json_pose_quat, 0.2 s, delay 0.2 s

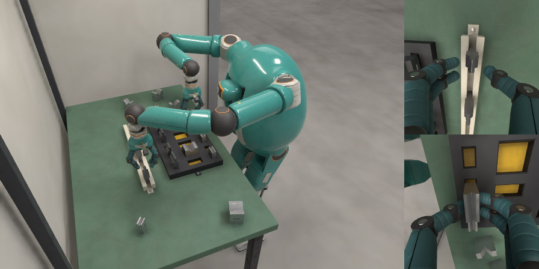R 287 -106 96, 1 0 -100, 100 0 1, 13, tips 0 -15 144, 12 15 146, -12 15 146. L 585 166 106, 0 1 -100, 100 0 0, 35, tips 0 27 145, 12 -26 147, -12 -26 146. Base. Camera 689 1041 926, -29 -73 -62, -93 37 -1
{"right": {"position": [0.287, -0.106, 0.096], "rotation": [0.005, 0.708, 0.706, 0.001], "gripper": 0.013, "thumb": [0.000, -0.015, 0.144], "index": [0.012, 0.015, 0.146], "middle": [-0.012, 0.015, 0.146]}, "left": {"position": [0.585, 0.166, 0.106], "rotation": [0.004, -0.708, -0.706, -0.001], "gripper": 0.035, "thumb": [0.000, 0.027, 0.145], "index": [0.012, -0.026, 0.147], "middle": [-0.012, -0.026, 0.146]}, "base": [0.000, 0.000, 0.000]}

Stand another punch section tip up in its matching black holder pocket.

{"right": {"position": [0.286, -0.105, 0.092], "rotation": [0.006, 0.707, 0.707, 0.005], "gripper": 0.000, "thumb": [0.000, 0.015, 0.127], "index": [0.012, -0.008, 0.134], "middle": [-0.012, -0.009, 0.135]}, "left": {"position": [0.585, 0.166, 0.103], "rotation": [0.002, -0.707, -0.708, -0.004], "index": [0.012, -0.025, 0.146], "middle": [-0.012, -0.025, 0.146]}}
